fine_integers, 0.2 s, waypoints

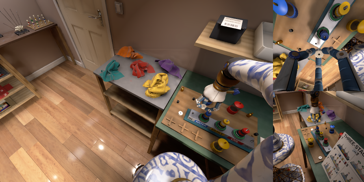R 464 69 161, 0 1 -100, -100 -4 0, 20, tips 0 -18 146, 17 9 146, -15 9 146. Base. Camera 4 192 682, 53 34 -78, 54 -84 0
46425,6859,16097,-22611,21748,112,2031,0,-1752,14614,1701,917,14628,-1526,881,14608,0,0,0

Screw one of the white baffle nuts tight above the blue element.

46655,4635,16597,-24333,19748,244,564,0,-842,14216,436,190,14002,-314,240,13998,16,37,5
